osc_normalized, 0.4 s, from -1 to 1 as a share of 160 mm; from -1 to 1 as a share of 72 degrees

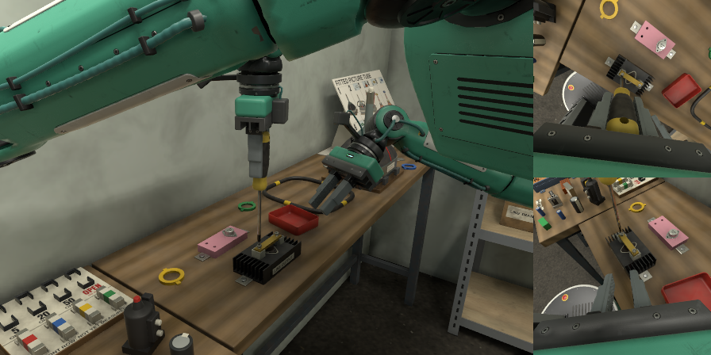R 391 32 102, 2 77 -63, 100 -3 -1, 24. L 402 165 203, 0 2 -100, 68 -73 -1, 31. Camera -116 492 414, 78 -51 -35, -55 -83 0

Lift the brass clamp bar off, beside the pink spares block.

[0.054, 0.156, -0.028, -0.019, -0.005, 0.090, 0.57, 0.038, 0.062, 0.158, -0.023, -0.032, -0.004, 1.00]
